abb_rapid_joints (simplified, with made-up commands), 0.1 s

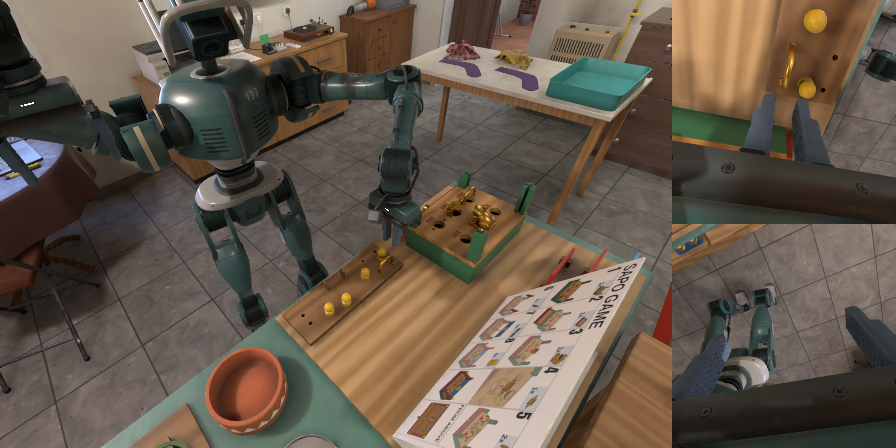R joints 162 57 -122 99 -49 115 -139, 329 -318 444, 0 0 -100, 0 -100 0, 110. L joints 98 36 -104 85 98 -82 -33, 526 192 129, 0 0 -100, -99 -17 0, 18. Torso joints 429. Base. Camera 954 -198 712, -64 36 -68, 54 84 -7
T_ROB_R: MoveAbsJ [162.0,57.2,-122.1,99.4,-49.2,114.9,-139.3], v10, fine, tool0;
T_ROB_R: g_MoveTo 110.0;
T_ROB_L: MoveAbsJ [98.4,36.2,-103.9,84.7,97.8,-81.9,-33.2], v10, fine, tool0;
T_ROB_L: g_MoveTo 18.1;
Set_torso [428.5];
Set_base [0.0,0.0,0.0];

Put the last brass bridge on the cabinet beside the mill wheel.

T_ROB_R: MoveAbsJ [162.1,57.0,-122.0,99.3,-49.1,115.0,-139.3], v10, fine, tool0;
T_ROB_L: MoveAbsJ [97.2,33.7,-103.9,84.1,97.2,-80.6,-31.3], v200, fine, tool0;
Set_base [0.0,0.2,0.0];
